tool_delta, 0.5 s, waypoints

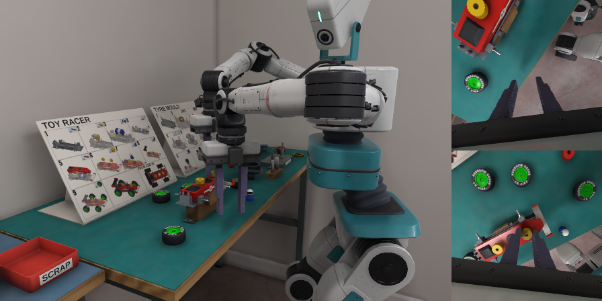R -34 281 955, 0 100 0, 91 0 42, 24. L 14 320 765, 0 100 0, 97 0 26, 42. Base. Camera 392, 0 22 97, 100 -1 0

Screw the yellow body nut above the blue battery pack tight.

R500499500500500558498 L500500500 B500500500
